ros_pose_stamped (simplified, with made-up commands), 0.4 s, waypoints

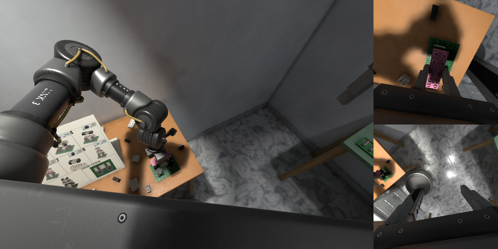R 370 -350 522, 0 0 -100, 18 -98 0, 110. L 349 147 100, 0 0 -100, -80 -59 0, 31. Camera 120 7 738, 55 6 -83, 10 -99 0
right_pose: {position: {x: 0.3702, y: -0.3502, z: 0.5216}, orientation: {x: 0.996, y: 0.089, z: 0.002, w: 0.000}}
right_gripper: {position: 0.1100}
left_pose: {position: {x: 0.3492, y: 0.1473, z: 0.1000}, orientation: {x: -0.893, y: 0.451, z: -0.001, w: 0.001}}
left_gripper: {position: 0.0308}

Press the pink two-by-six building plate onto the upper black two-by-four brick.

right_pose: {position: {x: 0.3706, y: -0.3504, z: 0.5213}, orientation: {x: 0.996, y: 0.088, z: 0.002, w: 0.000}}
left_pose: {position: {x: 0.3501, y: 0.1480, z: 0.0979}, orientation: {x: -0.893, y: 0.451, z: -0.001, w: 0.001}}
left_gripper: {position: 0.0005}
